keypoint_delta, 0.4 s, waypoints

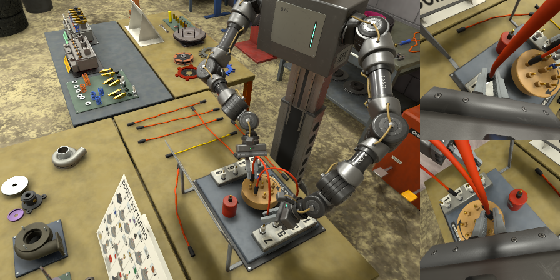R 176 901 783, 6 73 -68, -100 0 -10, 15. L 210 925 616, -62 74 26, 40 1 92, 15. Base. Camera 1876, 1 68 74, 100 -2 0

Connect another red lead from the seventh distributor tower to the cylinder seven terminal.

R500520498486503502515503504 L501521499493501486505501513 B500500500
